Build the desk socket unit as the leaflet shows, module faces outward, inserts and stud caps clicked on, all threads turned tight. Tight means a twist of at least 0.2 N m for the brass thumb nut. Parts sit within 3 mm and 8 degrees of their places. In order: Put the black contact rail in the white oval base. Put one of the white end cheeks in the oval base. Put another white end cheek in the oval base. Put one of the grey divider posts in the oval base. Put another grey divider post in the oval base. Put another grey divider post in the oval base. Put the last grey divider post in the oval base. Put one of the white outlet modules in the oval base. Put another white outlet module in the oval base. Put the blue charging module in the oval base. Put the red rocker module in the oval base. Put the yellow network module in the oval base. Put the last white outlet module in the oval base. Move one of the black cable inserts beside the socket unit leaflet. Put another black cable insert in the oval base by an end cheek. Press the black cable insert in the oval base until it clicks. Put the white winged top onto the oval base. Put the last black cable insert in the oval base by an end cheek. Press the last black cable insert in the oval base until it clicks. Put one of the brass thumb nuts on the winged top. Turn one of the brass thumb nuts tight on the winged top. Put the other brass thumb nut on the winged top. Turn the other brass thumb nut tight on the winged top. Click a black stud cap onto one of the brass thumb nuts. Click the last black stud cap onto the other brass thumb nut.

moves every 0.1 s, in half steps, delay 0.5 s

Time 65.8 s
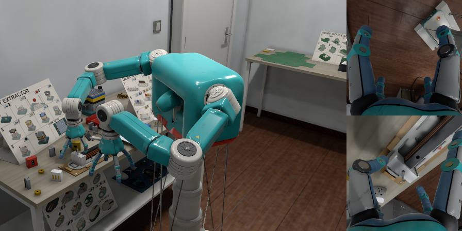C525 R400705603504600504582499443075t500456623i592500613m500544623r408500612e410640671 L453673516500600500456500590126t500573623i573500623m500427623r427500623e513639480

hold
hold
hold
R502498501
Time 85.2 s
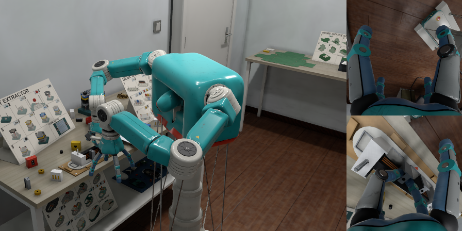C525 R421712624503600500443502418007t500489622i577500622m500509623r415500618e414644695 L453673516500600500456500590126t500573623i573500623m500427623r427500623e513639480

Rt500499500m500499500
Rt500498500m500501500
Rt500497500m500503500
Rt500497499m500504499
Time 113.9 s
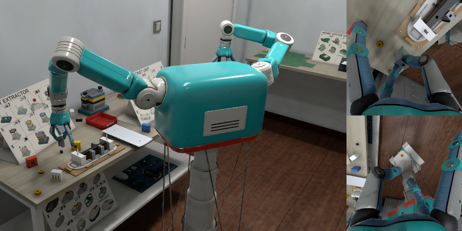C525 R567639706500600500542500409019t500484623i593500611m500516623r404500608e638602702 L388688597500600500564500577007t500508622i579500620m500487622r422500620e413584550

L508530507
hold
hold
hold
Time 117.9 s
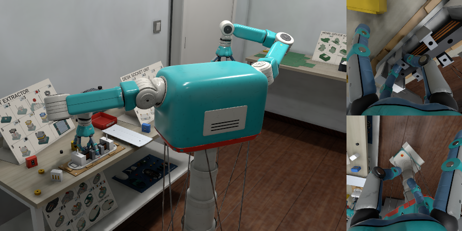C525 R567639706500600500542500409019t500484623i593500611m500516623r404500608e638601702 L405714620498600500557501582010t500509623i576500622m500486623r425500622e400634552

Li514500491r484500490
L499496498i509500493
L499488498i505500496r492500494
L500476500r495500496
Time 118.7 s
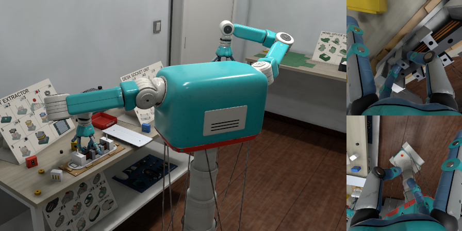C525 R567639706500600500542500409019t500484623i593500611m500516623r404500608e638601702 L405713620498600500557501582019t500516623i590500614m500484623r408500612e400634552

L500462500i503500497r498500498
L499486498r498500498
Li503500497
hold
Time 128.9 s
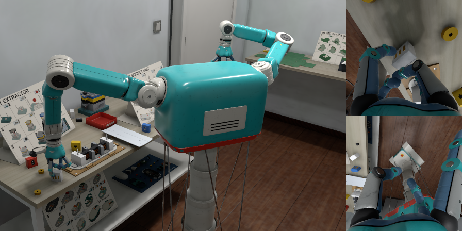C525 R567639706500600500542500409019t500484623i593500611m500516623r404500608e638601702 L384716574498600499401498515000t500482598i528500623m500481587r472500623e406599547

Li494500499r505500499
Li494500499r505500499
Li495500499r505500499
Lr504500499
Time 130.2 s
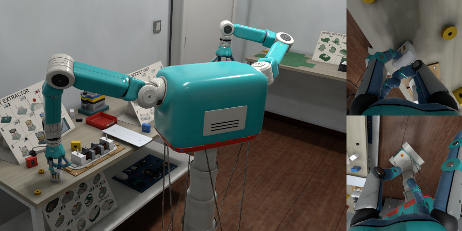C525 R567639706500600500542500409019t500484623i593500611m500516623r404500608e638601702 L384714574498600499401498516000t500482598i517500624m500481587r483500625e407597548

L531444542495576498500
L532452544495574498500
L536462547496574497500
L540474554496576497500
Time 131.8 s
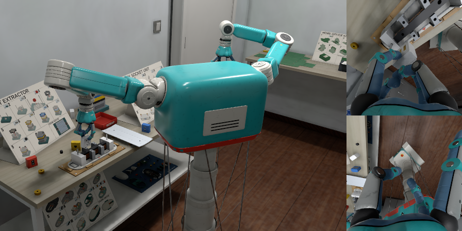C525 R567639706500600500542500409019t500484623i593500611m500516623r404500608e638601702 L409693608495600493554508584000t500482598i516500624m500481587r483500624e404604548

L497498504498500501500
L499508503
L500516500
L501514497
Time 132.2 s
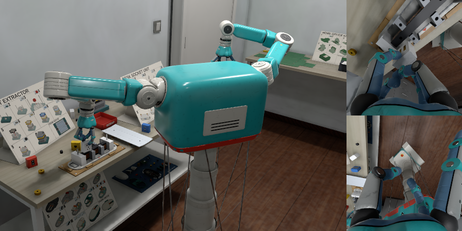C525 R567639706500600500542500409019t500484623i593500611m500516623r404500608e638601702 L409698608495600493558508581000t500482598i516500624m500481587r483500624e403611548

L500506500
L504502503
L505498504
L503498501502500499500
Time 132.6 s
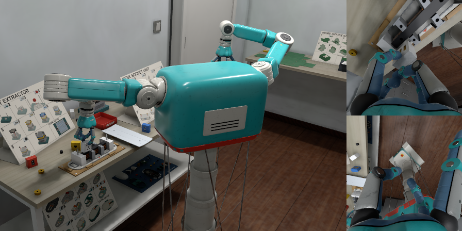C525 R567639706500600500542500409019t500484623i593500611m500516623r404500608e638601702 L409699608495600492558509581000t500482598i516500624m500481587r483500624e402614548

L499498498505500497500
L496500493509500495500
L496500493511500492500
L497498495509500495500
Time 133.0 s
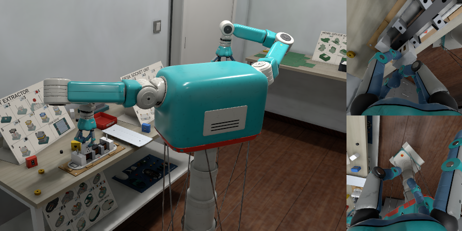C525 R567639706500600500542500409019t500484623i593500611m500516623r404500608e638601702 L409701608495600492557509581000t500482598i516500624m500481587r483500624e402617547

hold
L503498496502500499500
L504498495
hold
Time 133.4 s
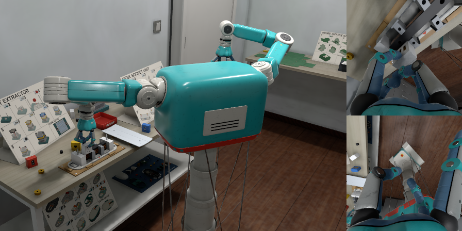C525 R567639706500600500542500409019t500484623i593500611m500516623r404500608e638601702 L409701608497600496557505582000t500482598i516500624m500481587r483500624e402614547

L501500497
L499504498
L499508498
L500506500
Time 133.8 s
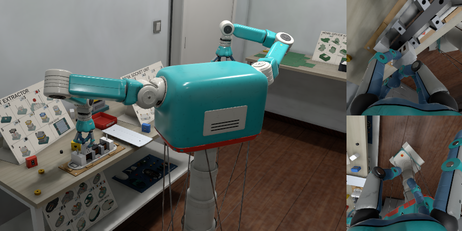C525 R567639706500600500542500409019t500484623i593500611m500516623r404500608e638601702 L409702608500600500558500582000t500482598i516500624m500481587r483500624e403609547

hold
hold
hold
L501516497504500500500
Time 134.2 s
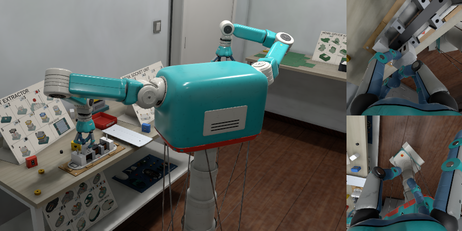C525 R567639706500600500542500409019t500484623i593500611m500516623r404500608e638601702 L409702607500600500558500582000t500482598i516500624m500481587r483500624e403609547

L500534496506502499500
L500534496504502500500
L499522498503500501500
L500510500
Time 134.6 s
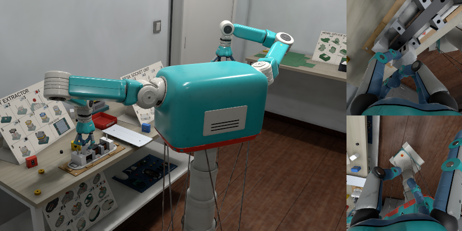C525 R567639706500600500542500409019t500484623i593500611m500516623r404500608e638601702 L409703607500600500558500582000t500482598i516500624m500481587r483500624e403611546

hold
hold
hold
Lt500496494i504500500r497500500
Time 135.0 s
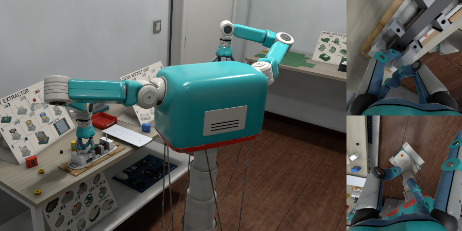C525 R567639706500600500542500409019t500484623i593500611m500516623r404500608e638601702 L409709607500600503558497581000t500482598i516500624m500481587r483500624e403616545

hold
Lr496500500
L502498499i504500500r496500499
hold
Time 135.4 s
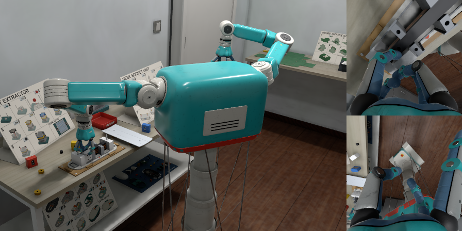C525 R567639706500600500542500409019t500484623i593500611m500516623r404500608e638601702 L409711607500600503558497581000t500482598i516500624m500481587r483500624e403618545

Lt500496492i504500499r497500499
Lr496500500
Lt500496491i504500499r495500500
Li505500500
Lr497500500
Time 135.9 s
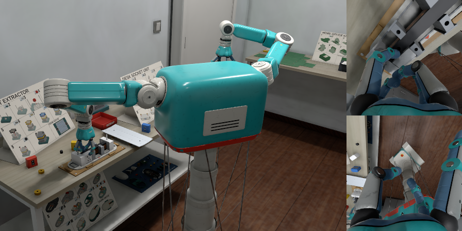C525 R567639706500600500542500409019t500484623i593500611m500516623r404500608e638601702 L409711607500600504558497581000t500482599i520500624m500481587r479500624e403617545

hold
Lt500496491i502500500
L499496498
L499488498
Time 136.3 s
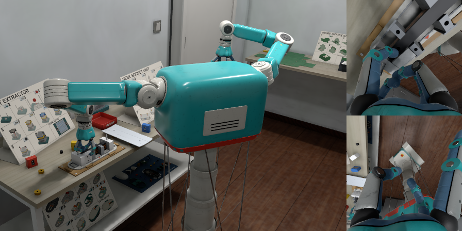C525 R567639706500600500542500409019t500484623i593500611m500516623r404500608e638601702 L409711607500600504558497581000t500482599i524500623m500481588r475500623e403618545

L500478500
L502464499
L500454500
L500450500
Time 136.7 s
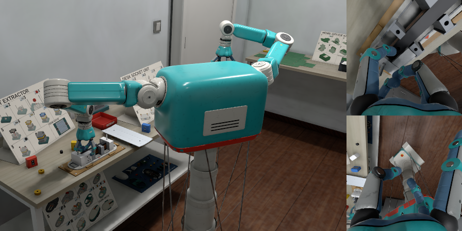C525 R567639706500600500542500409019t500484623i593500611m500516623r404500608e638601702 L409711607500600504558497581000t500482599i528500623m500481587r472500623e403618545

L500454500
L499470498t500495491
hold
hold
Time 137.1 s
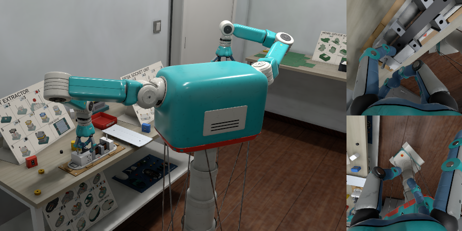C525 R567639706500600500542500409019t500484623i593500611m500516623r404500608e638601702 L409705607500600504558497581000t500483598i528500623m500481587r472500623e403612546

hold
L507496530499486498500t500496491
L513492563499470498500
L514490587500456500500
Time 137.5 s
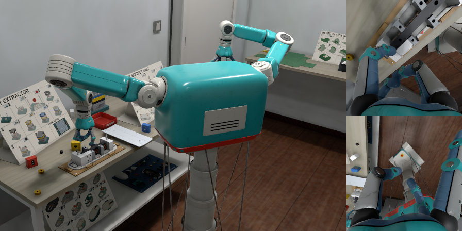C525 R567639706500600500542500409019t500484623i593500611m500516623r404500608e638601702 L409698607500600503558497581000t500482598i528500623m500481587r472500623e406598549

L518486606500450500500
L522484619499446498500
L526486622497444499500
L525486620497444499500
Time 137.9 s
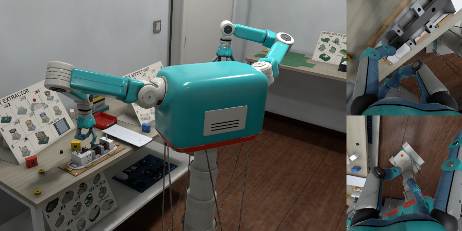C525 R567639706500600500542500409019t500484623i593500611m500516623r404500608e638601702 L410697612501600503552497585000t500482598i528500623m500481587r472500623e404603548

L523484621500444500500
L525484620500442500500
L529486618500442500500
L542490614500440500500e530504617
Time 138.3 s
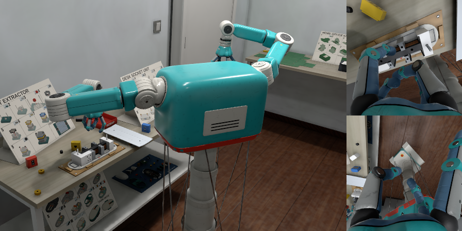C525 R567639706500600500542500409019t500484623i593500611m500516623r404500608e638601702 L414695635501600503516497599000t500482598i528500623m500481587r472500623e399636559

L556494606500438500500e536496612
L575498594500438500500e545500603
L590504581500440500500e549498594
L598508570500442500500
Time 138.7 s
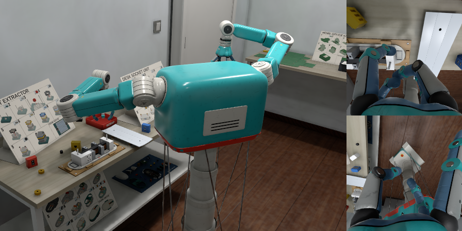C525 R567639706500600500542500409019t500484623i593500611m500516623r404500608e638601702 L419692661500600502474498596000t500483598i528500623m500481587r472500623e401650587

L603510563502442499500
L607512561502442499500
L606510559500442500500
L607510561500442500500
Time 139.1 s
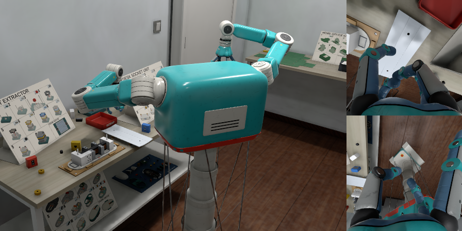C525 R567639706500600500542500409019t500484623i593500611m500516623r404500608e638601702 L433692684500600501434500575000t500482598i528500623m500481587r472500623e410650612

L607510561500444500500
L606512559500444500500
L600516556500448500500
L567530537500464500500
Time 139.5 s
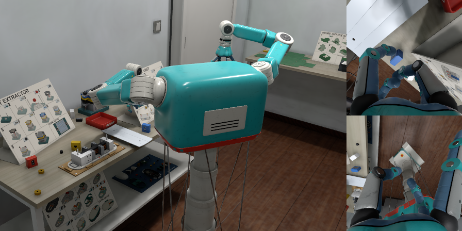C525 R567639706500600500542500409019t500484623i593500611m500516623r404500608e638601702 L455695698500600501408500540000t500482598i528500623m500481587r472500623e424652630

L531540515502482499500
L505530502
L499510498
hold
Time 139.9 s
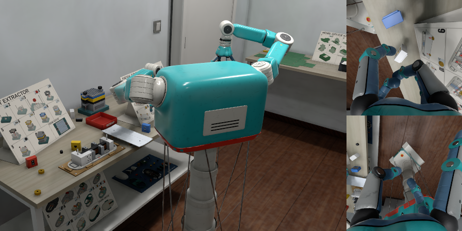C525 R567639706500600500542500409019t500484623i593500611m500516623r404500608e638601702 L479698711500600500400500499000t500482598i528500623m500481587r472500623e445652644

hold
L498520496501500502500
L496542493
L499540494
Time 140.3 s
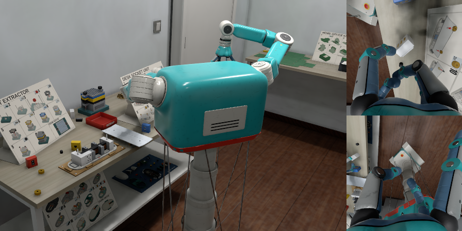C525 R567639706500600500542500409019t500484623i593500611m500516623r404500608e638601702 L485705715500600500401500486000t500482598i528500623m500481587r472500623e456652648

L501526497
L502518499
L501516497
L499508498
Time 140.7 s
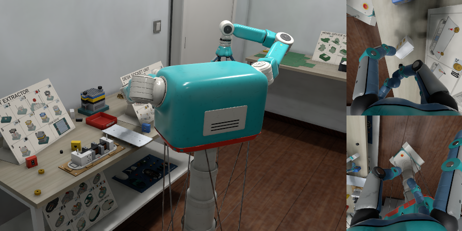C525 R567639706500600500542500409019t500484623i593500611m500516623r404500608e638601702 L485708714500600500401500486000t500483598i528500623m500481587r472500623e456653648

hold
hold
hold
Li497500501r503500501
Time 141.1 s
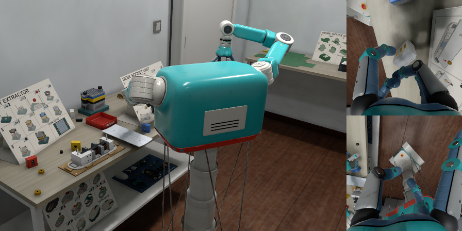C525 R567639706500600500542500409019t500484623i593500611m500516623r404500608e638601702 L485715714500600500401500486000t500482598i528500623m500481587r472500623e458656647

hold
Li497500501r503500501
Li497500501r503500501
Li497500501r504500500
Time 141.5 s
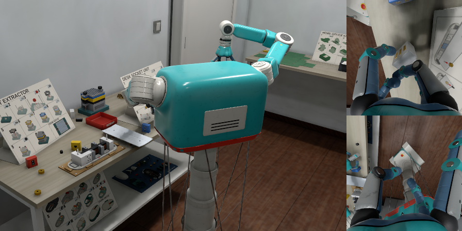C525 R567639706500600500542500409019t500484623i593500611m500516623r404500608e638601702 L484715714500600500401500486000t500483598i528500623m500481587r472500623e458656647

Li496500500r505500500
Li495500500r505500499
Li494500499r505500499
Li494500499r506500499
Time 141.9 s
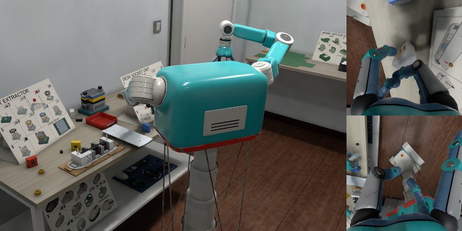C525 R567639706500600500542500409019t500484623i593500611m500516623r404500608e638601702 L484715714500600500401500486000t500482598i526500624m500481587r475500624e458656647

Li494500499
Li496500499
Li495500498r505500499
L501494497i493500497r507500497
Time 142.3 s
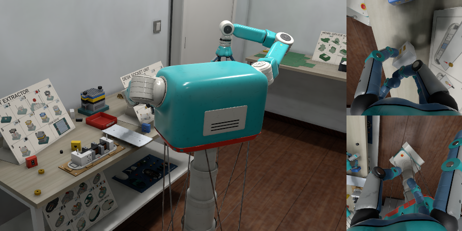C525 R567639706500600500542500409019t500484623i593500611m500516623r404500608e638601702 L484715714500600500401500486000t500482598i521500625m500481587r480500624e458656647

L501476497i492500497r508500497
L497454495500504500500
L482434474500522500500i492500497r508500497e451498485
L463424447502538499500
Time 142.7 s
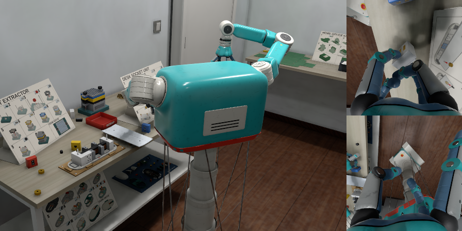C525 R567639706500600500542500409019t500484623i593500611m500516623r404500608e638601702 L484715714500600500401500486000t500482598i517500624m500481587r482500624e458656647

L447424426503550501500
L444428419503558501500e393476452
L444432414500564500500e387448449
L442434415500564500500e395438447
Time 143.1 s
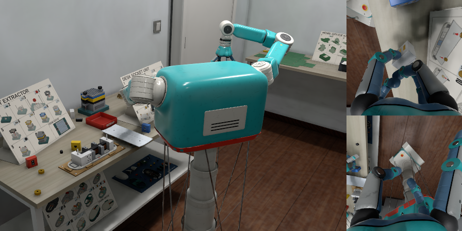C525 R567639706500600500542500409019t500484623i593500611m500516623r404500608e638601702 L484709713500600500401500489000t500482598i517500624m500481587r483500624e456655647

L441436414500562500500e405434439
L441436414502562499500e416440431
L439442410502564499500
L437452407500564500500
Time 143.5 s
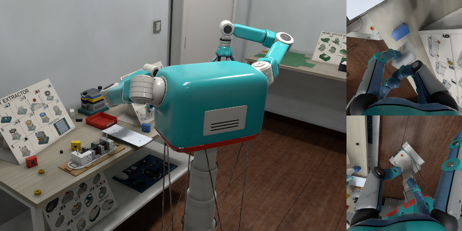C525 R567639706500600500542500409019t500484623i593500611m500516623r404500608e638601702 L473694698500600503404499528000t500482598i517500624m500481587r483500624e436654638

L434464406500564500500
L433476402502564499500
L432486400503564501500
L432494400504562503500
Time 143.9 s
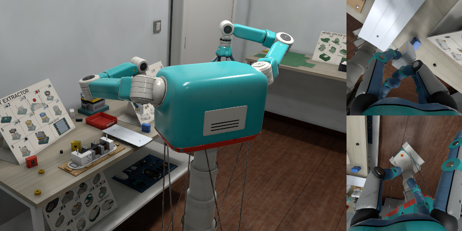C525 R567639706500600500542500409019t500484623i593500611m500516623r404500608e638601702 L459680679501600505427497569000t500482598i517500624m500481587r483500624e414640625

L432496400503562501500
L433500402503562501500e493450359
L440516412504566503500
L449540425504568503500
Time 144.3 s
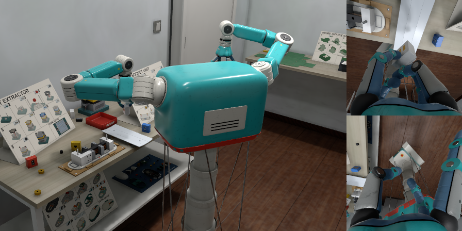C525 R567639706500600500542500409019t500484623i593500611m500516623r404500608e638601702 L445674659503600505467496594000t500482598i517500624m500481587r483500624e401633603

L470572455504564503500
L489596483504556503500
L499588498503536501500
L502562499503516501500
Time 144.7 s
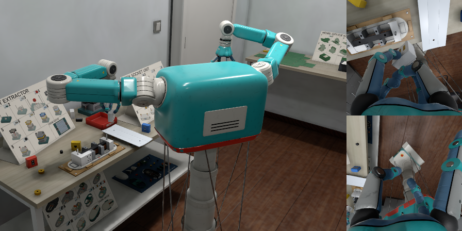C525 R567639706500600500542500409019t500484623i593500611m500516623r404500608e638602702 L430675638504600506513493599000t500482598i517500624m500481587r483500624e396624573

L502530499
hold
hold
hold
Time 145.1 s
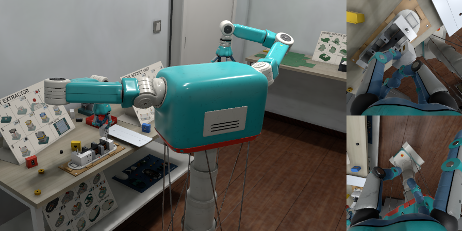C525 R567639706500600500542500409019t500484623i593500611m500516623r404500608e638602702 L425692630505600507554492583000t500482598i517500624m500481587r483500624e398621560

hold
L499496498
L497498499498500501500
L498506501
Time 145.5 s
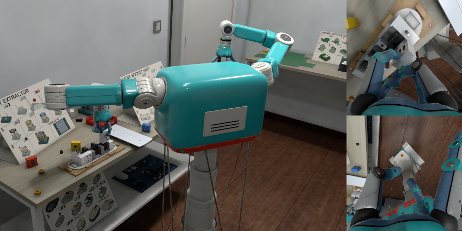C525 R567639706500600500542500409019t500484623i593500611m500516623r404500608e638602702 L425698630506600507558491581000t500482598i517500624m500481587r483500624e398627560

L500512500
L502512499
L501508497
L498502496
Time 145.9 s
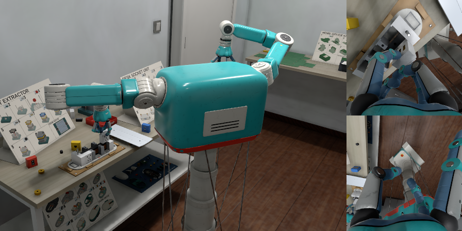C525 R567639706500600500542500409019t500484623i593500611m500516623r404500608e638602702 L424698630505600507557491581000t500482598i517500624m500481587r483500624e398626560

L496498493
L498498496
L502498499496500502500
L504500503492500506500
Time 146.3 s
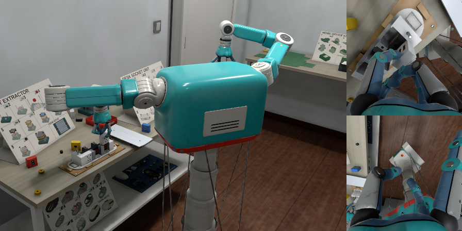C525 R567639706500600500542500409019t500484623i593500611m500516623r404500608e638602702 L424700630505600506557492581000t500482598i517500624m500481587r483500624e397628561

L506500506489500508500
L505500504489500506500
L503498501
L504498498
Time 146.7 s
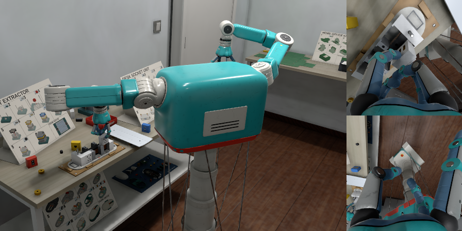C525 R567639706500600500542500409019t500484623i593500611m500516623r404500608e638602702 L424701629505600506557492582000t500482598i517500624m500481587r483500624e398628560

L505496497
L504498498
L502500499
L500504500
